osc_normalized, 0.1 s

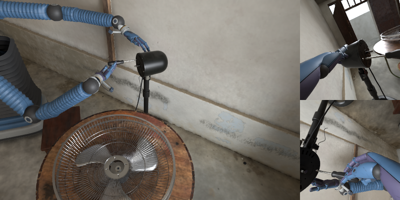R 892 -446 832, 75 57 34, -12 61 -78, 19, tips 14 25 144, 23 57 142, 6 61 142, -9 36 58. L 1039 -350 819, 3 -54 -84, -68 60 -41, 6, tips 62 -120 84, 26 -136 133, 1 -146 137, -19 -135 133. Camera 765 -1476 1616, 23 65 -73, 96 -29 5

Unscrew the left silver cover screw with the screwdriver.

[0.004, 0.002, -0.004, 0.000, 0.000, 0.000, 0.94, 0.000, 0.000, 0.000, 0.000, 0.000, 0.000, 0.000, 0.000, 0.000, 0.000, 0.000, 0.000, 0.000, 0.000, 0.000, 0.000, 0.000, 0.000, 0.89, 0.000, 0.000, 0.000, 0.000, 0.000, 0.000, 0.000, 0.000, 0.000, 0.000, 0.000, 0.000]
